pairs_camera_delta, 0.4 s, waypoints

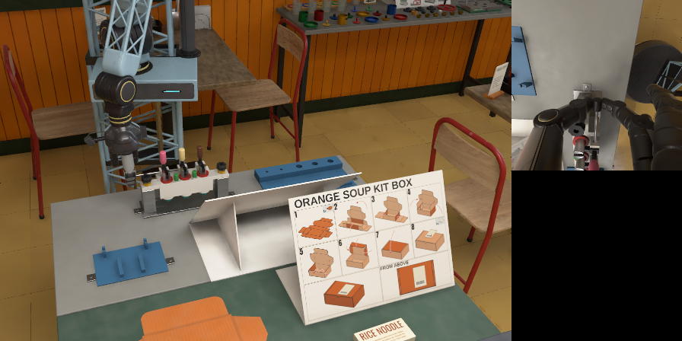R -367 16 1541, -1 83 55, -33 -52 79, 8, tips 0 -16 174, 30 95 177, 0 15 177, -30 95 176. Base. Camera 1786, 3 -83 -55

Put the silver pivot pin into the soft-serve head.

position x=+10 y=-2 z=+4 rotation rx=+0.0 ry=+0.0 rz=-0.1 grip=-8 thumb thumb_x=+0 thumb_y=+19 thumb_z=-9 index index_x=+0 index_y=+1 index_z=-1 middle middle_x=+0 middle_y=-32 middle_z=-17 ring ring_x=+0 ring_y=+0 ring_z=+0 | base forward=+0 left=+0 turn_left=+0.0
